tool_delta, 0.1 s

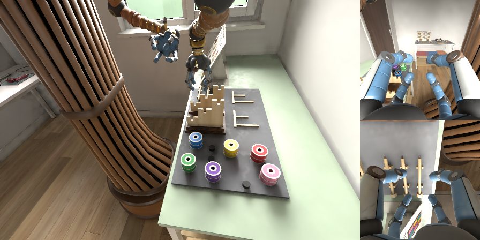R 54 513 873, -1 100 -1, -57 1 82, 84, tips 0 -57 179, 45 0 179, 0 46 179, -46 0 179. L -121 295 822, -18 0 -98, -70 -71 12, 55, tips 0 38 179, 37 0 179, 0 -37 179, -37 0 179. Base. Camera 602, -7 66 75, 99 11 0

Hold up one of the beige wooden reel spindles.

R500501507500499500477t500513500i487500500m500486500r513500500 L500500500500500500501t500500500i500500500m500500500r500500500 B500500500
